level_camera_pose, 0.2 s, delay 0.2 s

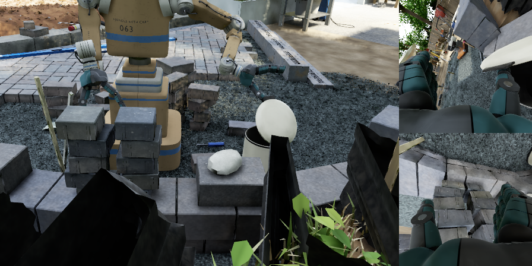R -402 661 1409, 25 93 -27, 95 -18 27, 156, tips 0 -96 181, 43 93 184, 14 93 184, -14 93 184, -43 93 184. L 413 615 1696, 92 25 -30, -36 84 -41, 156, tips 0 96 180, 43 -93 183, 14 -93 183, -14 -93 183, -43 -93 183. Camera 1218, 2 47 88, 100 -5 0
R400665602525593473595482527156t500500500i500500500m500500500r500500500l500500500 L603654674592525470464584459156t500500500i500500500m500500500r500500500l500500500

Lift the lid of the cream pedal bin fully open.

L612643660594523474467582453156t500499500
